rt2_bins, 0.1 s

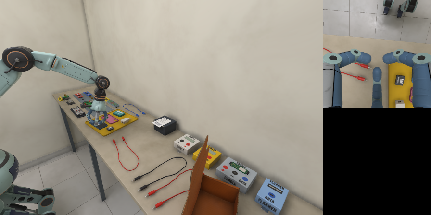R 474 -110 139, -31 -9 -95, 27 95 -18, 24, tips 0 -20 132, 17 10 132, -17 10 132. Base. Camera 338 -976 629, 52 74 -43, 82 -57 1

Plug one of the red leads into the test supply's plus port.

0 133 122 123 134 126 115 210 128 128 128 128 128 128 128 128 128 128 128 128
